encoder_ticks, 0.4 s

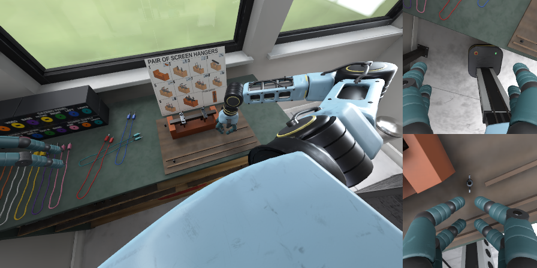R joints 21 88 -48 125 72 -69 171, 336 -355 73, 0 0 -100, -68 -74 0, 12, tips 18 -14 131, 19 14 131, -19 14 131, -19 -13 131. L joints 134 58 -105 121 -59 98 -28, 361 199 379, 0 0 -100, 0 -100 0, 112, tips 19 66 131, 19 -66 131, -19 -66 131, -19 66 131. Torso joints 744. Base. Head -36 58. Camera 108 -41 629, 42 -31 -85, -59 -81 0
2290,3052,1497,3465,2870,1266,3998,12,18,-14,131,19,14,131,-19,14,131,-19,-13,131,3571,2704,852,3423,1379,3159,1733,112,19,66,131,19,-66,131,-19,-66,131,-19,66,131,744,0,0,2048,1636,2713

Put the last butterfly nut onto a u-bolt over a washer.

2266,3004,1474,3421,2819,1289,4003,12,18,-13,131,19,14,131,-19,13,131,-19,-13,131,3571,2703,852,3423,1379,3159,1733,112,19,66,131,19,-66,131,-19,-66,131,-19,66,131,744,0,0,2048,1636,2713
